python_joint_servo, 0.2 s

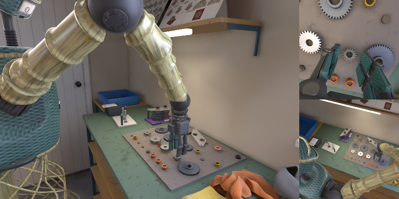R joints 136 45 18 111 -67 -49 33, 672 -380 66, 0 1 -100, 7 -100 -1, 46. Torso joints 644. Base. Camera 236 -998 499, 42 87 -26, 90 -43 0
arm.servo_j([2.378, 0.789, 0.318, 1.943, -1.167, -0.863, 0.582])
arm.gripper.move(0.046)
torso.move(0.644)
base.move(0.000, 0.000, 0.000)

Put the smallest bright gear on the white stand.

arm.servo_j([2.350, 0.780, 0.308, 1.940, -1.183, -0.828, 0.591])
